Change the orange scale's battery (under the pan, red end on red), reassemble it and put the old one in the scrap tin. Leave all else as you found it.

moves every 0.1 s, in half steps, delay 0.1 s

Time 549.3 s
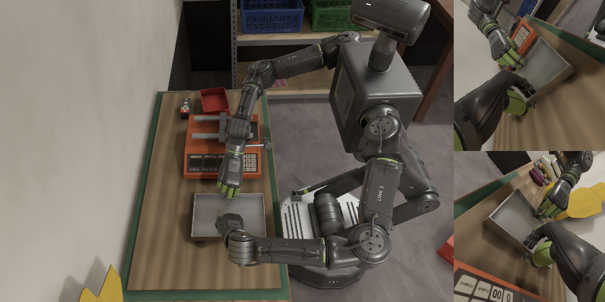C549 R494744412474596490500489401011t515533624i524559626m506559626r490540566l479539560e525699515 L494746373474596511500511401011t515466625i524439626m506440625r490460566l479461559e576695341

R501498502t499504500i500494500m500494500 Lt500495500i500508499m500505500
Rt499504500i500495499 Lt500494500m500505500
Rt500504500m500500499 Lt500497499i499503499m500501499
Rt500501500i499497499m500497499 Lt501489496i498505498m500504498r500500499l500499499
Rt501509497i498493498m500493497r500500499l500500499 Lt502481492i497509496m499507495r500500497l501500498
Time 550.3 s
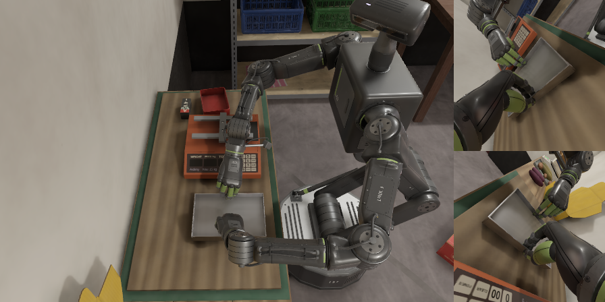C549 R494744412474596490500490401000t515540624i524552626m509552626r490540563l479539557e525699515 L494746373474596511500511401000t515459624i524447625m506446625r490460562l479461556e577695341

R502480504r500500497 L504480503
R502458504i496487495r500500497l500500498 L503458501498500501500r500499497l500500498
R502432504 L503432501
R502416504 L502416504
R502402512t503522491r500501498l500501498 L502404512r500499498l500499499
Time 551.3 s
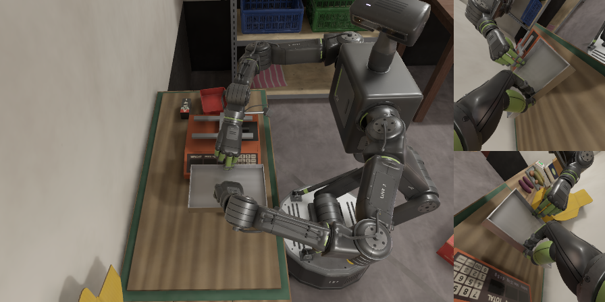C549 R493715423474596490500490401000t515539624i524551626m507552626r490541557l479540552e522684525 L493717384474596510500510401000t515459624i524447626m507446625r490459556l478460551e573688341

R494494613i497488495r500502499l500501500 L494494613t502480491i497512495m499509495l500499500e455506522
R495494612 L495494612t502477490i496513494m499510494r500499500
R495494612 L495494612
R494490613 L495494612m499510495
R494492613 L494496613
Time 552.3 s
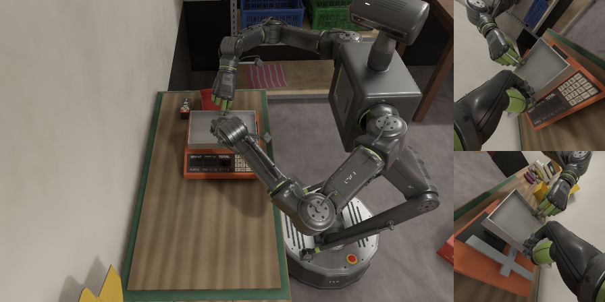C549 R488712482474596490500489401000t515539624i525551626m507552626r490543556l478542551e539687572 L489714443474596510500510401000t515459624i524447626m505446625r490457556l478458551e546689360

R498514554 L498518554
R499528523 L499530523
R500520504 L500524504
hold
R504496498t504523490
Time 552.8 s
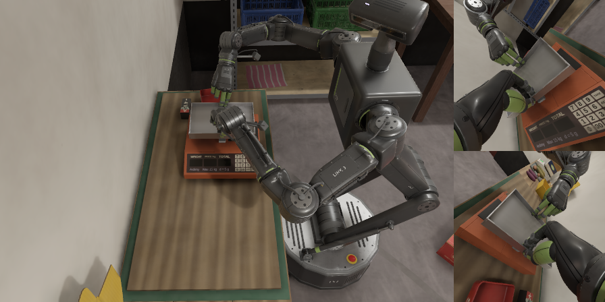C549 R487716495474596490500490401000t515539624i525551626m507552626r490543556l478542551e546689579 L488719457474596509500510400000t515459624i524447626m505446625r490457556l478458551e540692368

R504494500
hold
hold
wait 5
R503498496 L503498496
L504500495
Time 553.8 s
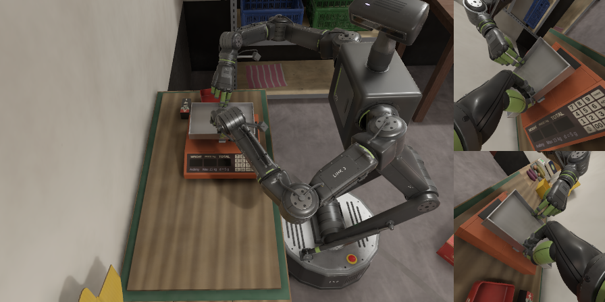C549 R487716495474596490500490401000t515539624i525551626m507552626r490543556l478542551e546689579 L488719456474596510500510401000t515459624i524447626m505446625r490457556l478458551e540692368

hold
hold
L502496499
R503496501499500498500 L502496499499502498500
R504500498495500496500 L501494497495502496500
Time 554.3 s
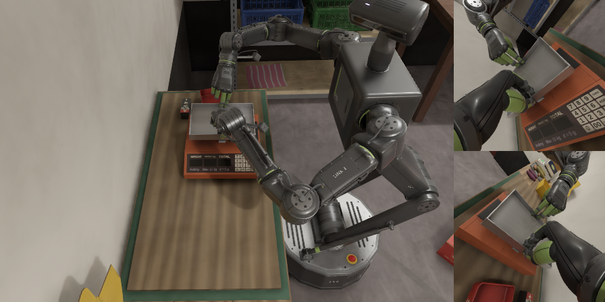C549 R487716495474596490500490401000t515539624i525551626m507552626r490543556l478542551e545689579 L488719456474596510500510401000t515459624i524447626m505446625r490457556l478458551e540692368

R504504498490502494500 L500492496490504494500
R504508498 L499498498
R504510500497502499500 L502506499
R504510500 L504510498
R504508498 L504510498t502478490
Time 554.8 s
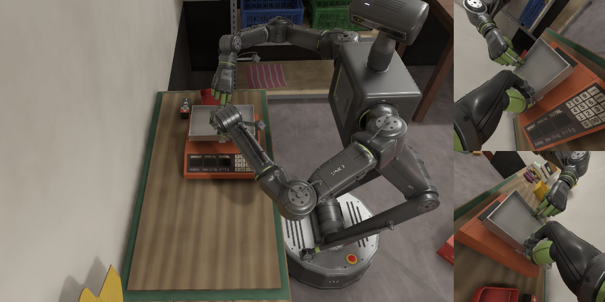C549 R488719494477596486498485401000t515539624i525551626m507552626r490543556l478542551e546691579 L488720455477597506498506400000t515459624i524447626m505446625r490457556l478458551e539691370

R502508499 L502510499
R502508499 L502508499
R503508501 L502506499
R503506501 L504506498
R502502499 L504504498
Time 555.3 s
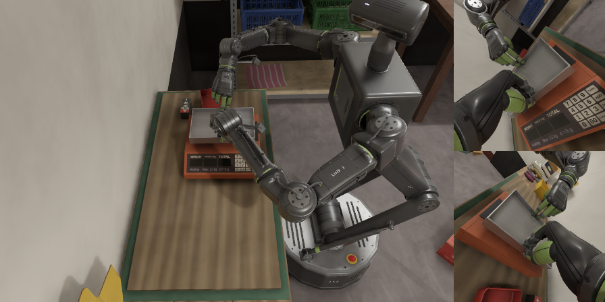C549 R488722494477596486498485401000t515539624i525551626m507552626r490543556l478542551e547693579 L488723455477597506498506400000t515459624i524447626m505446625r490457556l478458551e539692370

hold
hold
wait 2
Rt502513496i498494498m498493497 L502496499t501487495i498508497m500505497
R503496501t500501500i500499500m500499500 L502494499t500499500i500501500m500501500
R503492501t500498500i500502500m500502500 L502490499t500502500i500498500m500498500
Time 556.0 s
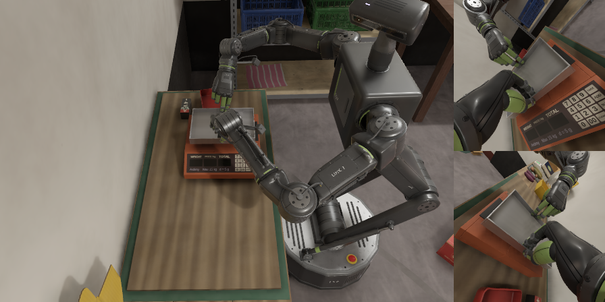C549 R488722494477596486498485401000t515539624i525552626m507552626r490543556l478542551e547693579 L488723455477597506498506400000t515460624i524447626m505446625r490457556l478458551e539693370

R502486499t500496500i500504500m501504499 L502486499t500504500i500496500m500496500
R502468499t500491499i500511499m500510498r500499502l500499501 L502480499t500509499i501490499m500491499r500501502l500501501
R500452500499502498500t500478499i499522497m500521499r500498504l501498503 L502474499t500515500i500481499m500483500r500503503l501502503
R487452509498516496500t500479500i499527497m499522500r500499503l500499503e496472500 L504468498i499486499m501488500r500502506l501503504e497480499
R471462518497532495500t500487500i499518499m499515500r500499506l501499505 L504464495500500504500i499493500r500500505l501501505
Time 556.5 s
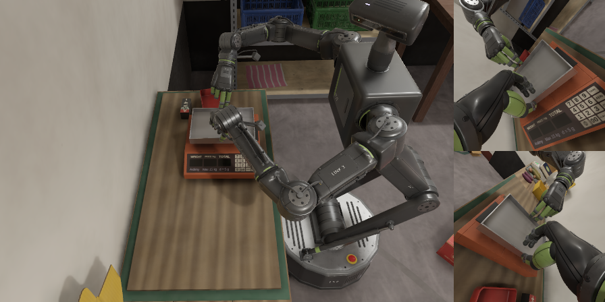C549 R487715495478596486496484401028t515524624i524566625m508568625r490541559l478540553e546691579 L488718455477597506498506400024t514471624i525432625m505433625r490459558l478460553e539691370

R456482529496548493500m499506500 L505460488501500511500i499501500r500500504
R449504535497558490500i500500501r500500504l500500503 L505456484502500517500l501501503
R443516538497562490500r500500502l500500502 L506448478505500522500r500500502l500500502
R442520536498564492500r500500502l500500502 L509444475507500526500r500500502l500500502
R442522536496564493500 L510440472506500528500r500500502
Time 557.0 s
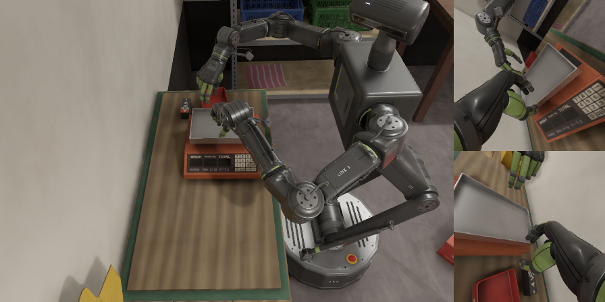C549 R474714504480598493449484415047t515516624i524578625m506578625r490541564l478540558e547687581 L488707451464593509498508400031t514477624i523430625m506430625r490459564l479461558e541687365

R443522538495564491500 L509440470506500531500
R443524538495564491500r500499501l500499501 L509442470507500533500r500501501
R442524536497564490500e479498478 L509446470507500530500
R442526536497562490500 L508452473506500527500
R442524536498562492500 L505456477506500524500
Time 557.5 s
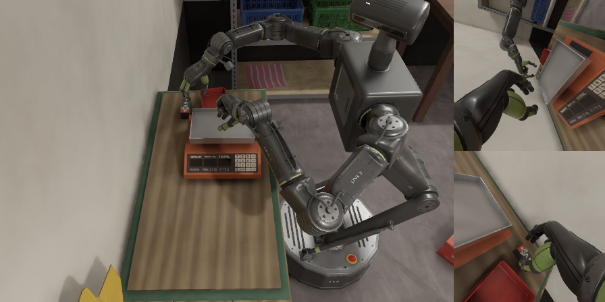C549 R459721514487599498410488459047t515516624i524578625m506578625r490540566l478539560e544687577 L489691444439578514495513401031t514477624i523430625m506430625r490460566l478461559e550684356

R449528535498556492500 L506462481504500520500
R457530530497548495500 L505466484503500519500
R474538519498532496500 L507472487504500516500
R487540509499518498500 L506478490504500511500e517494486
R497524504 L503486494501500506500
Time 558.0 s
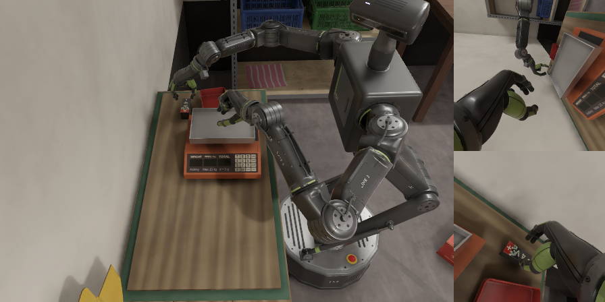C549 R447730522493600499400493499047t515516624i524578625m506578625r490540566l478539560e537689569 L489682439427566517492516402031t514477624i523430625m506430625r490460566l478461559e556684350

hold
R503498501
hold
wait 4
L502498504
hold
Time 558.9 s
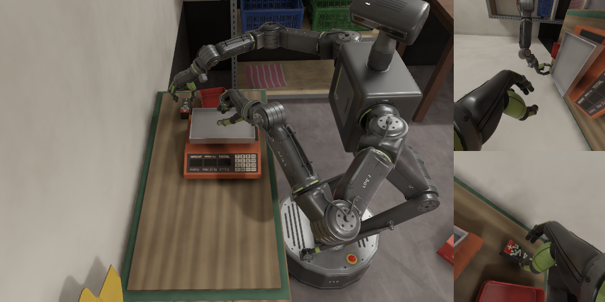C549 R447732522493600500400493500047t515516624i524578625m506578625r490540566l478539560e537691569 L489681439426565517492516402031t514477624i523430625m506430625r490460566l478461559e557683349

hold
hold
R504520500500504500500
R504540500500508500500e500512496
R504546500
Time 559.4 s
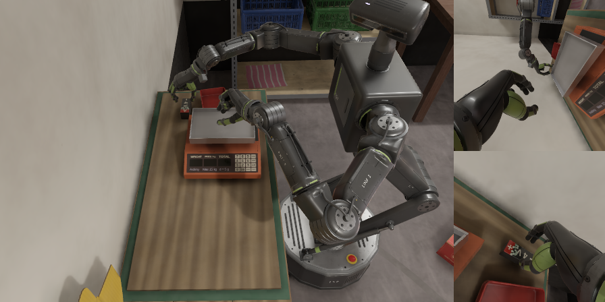C549 R447734522493600500400493502047t515516624i524578625m506578625r490540566l478539560e537692569 L489681439426565517492516402031t514477624i523430625m506430625r490460566l478461559e557683350

R503536501500502500500
R503522501
hold
hold
R503498501
hold
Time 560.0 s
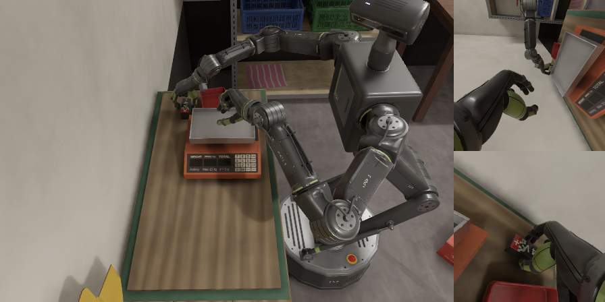C549 R447742522493600500400493504047t515516624i524578625m506578625r490540566l478539560e538694568 L489681439426565517492516402031t514477624i523430625m506430625r490460566l478461559e557683350

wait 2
Rt500505500i500495500m500495500
hold
Rm500495500
R501498502t500504500i500496500m500495500
Ri500496500m500495500
Rt500503500i500496500m500495500
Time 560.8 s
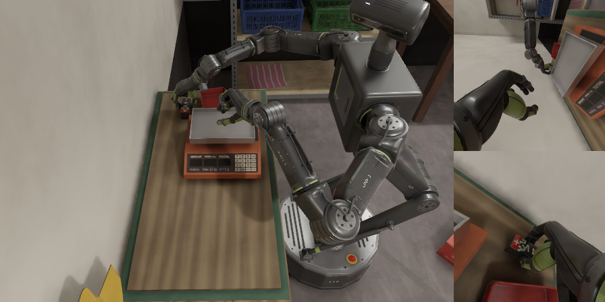C549 R447742522493600500400493504036t515521624i524572625m506572625r490540566l478539560e538694568 L489681439426565517492516402031t514477624i523430625m506430625r490460566l478461559e557683350

R502498499t500499500i500498500m500501500
Rt500508498i499497499m500496498r500500499l501500499
Rt501518496i499492498m499491497r500500497l501500497
Rt502526493i499489497m499487496
Rt502524493i499489497r500500497
Rt502524493i499488497m500487496r500500497l501501497
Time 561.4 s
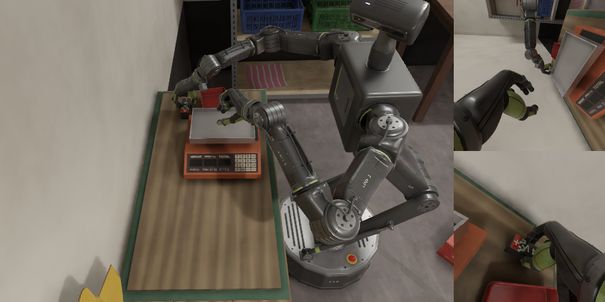C549 R447742522493600500400493504031t515524624i524569625m506570625r490540563l479539557e538694568 L489681439426565517492516402031t514477624i523430625m506430625r490460566l478461559e557683350

Rr500500497
Rr500500497
Rr500500497l500500498
R503494501
R502476499r500501498l500500498
R504456500
